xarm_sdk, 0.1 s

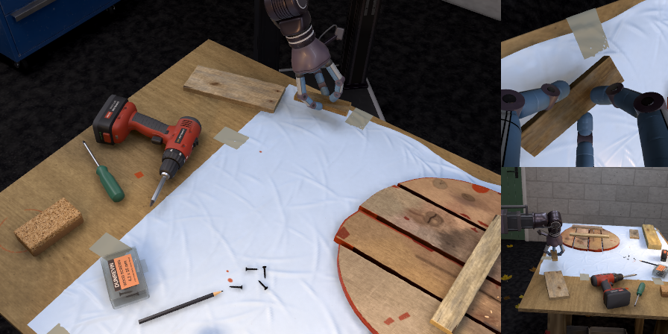R 564 -160 72, 25 38 -89, 97 -11 23, 29, tips 0 -26 146, 13 8 143, -22 13 147. Camera 1500 -462 918, -66 9 -75, 13 99 0
arm.set_servo_cartesian([564.1, -160.0, 71.7, 165.5, -23.4, 89.3])
arm.set_gripper_position(172)
arm.move_thumb(0.0, -25.9, 146.0)
arm.move_index(13.4, 7.9, 143.1)
arm.move_middle(-21.8, 13.4, 146.6)

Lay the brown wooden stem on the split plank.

arm.set_servo_cartesian([608.9, -159.4, 72.7, 165.4, -23.9, 87.6])
arm.set_gripper_position(83)
arm.move_thumb(0.0, -18.4, 143.3)
arm.move_index(13.5, 8.1, 142.5)
arm.move_middle(-15.3, 3.1, 142.6)
